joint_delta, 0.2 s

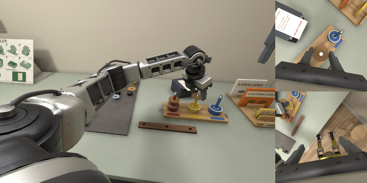R joints 129 6 -90 69 -54 106 -112, 399 14 381, 0 0 -100, 0 -100 0, 110. L joints 74 39 -65 76 -113 77 16, 621 226 116, 42 -14 -90, -30 -95 0, 50. Torso joints 356. Base. Head 48 34. Camera 100 65 448, 56 61 -56, 74 -67 0

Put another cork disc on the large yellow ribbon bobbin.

R500499500499500500500500 L483501496499492481500496 B500500500
